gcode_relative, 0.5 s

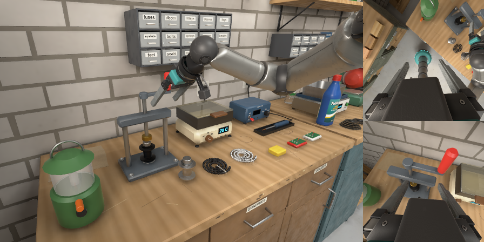R 476 -372 260, 58 -39 -71, -56 -83 -1, 80. L 398 -44 524, 0 0 -100, 0 -100 0, 80. Camera 265 253 461, 23 -89 -39, -97 -24 0

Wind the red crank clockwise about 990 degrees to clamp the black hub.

T1 G91 G1 X-22.3 Y-38.0 Z79.3 A-2.9 B-3.3 C7.9 S80.0
T2 G91 G1 X0.0 Y-0.1 Z0.0
